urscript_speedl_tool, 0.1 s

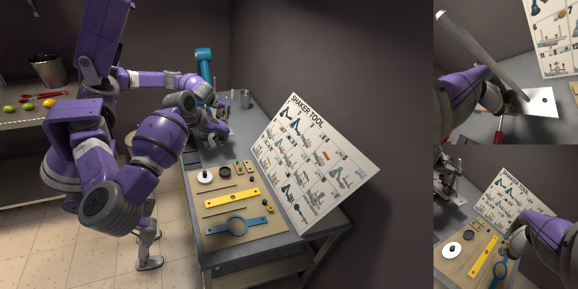R -9 489 555, 0 100 0, 91 0 41, 11, tips 15 29 124, 15 65 125, 6 43 74, -10 40 66. L 26 629 906, 0 100 0, -71 0 -70, 15, tips 16 -25 124, 15 -68 125, 6 -43 74, -10 -40 66. Base. Camera 796, -1 65 76, 100 1 0

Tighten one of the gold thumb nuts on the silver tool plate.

speedl(in_tool([0.000, 0.000, 0.000, 0.00, 0.00, 0.00]), a=5) # right
rq_move(226) # right
set_thumb([0.000, 0.000, 0.000]) # right
set_index([0.000, 0.000, 0.000]) # right
set_middle([0.000, 0.000, 0.000]) # right
set_ring([0.000, 0.000, 0.000]) # right
speedl(in_tool([0.000, 0.000, 0.000, 0.00, 0.00, 0.00]), a=5) # left
rq_move(226) # left
set_thumb([0.000, 0.000, 0.000]) # left
set_index([0.000, 0.000, 0.000]) # left
set_middle([0.000, 0.000, 0.000]) # left
set_ring([0.000, 0.000, 0.000]) # left
set_base([0.000, 0.000, 0.00])
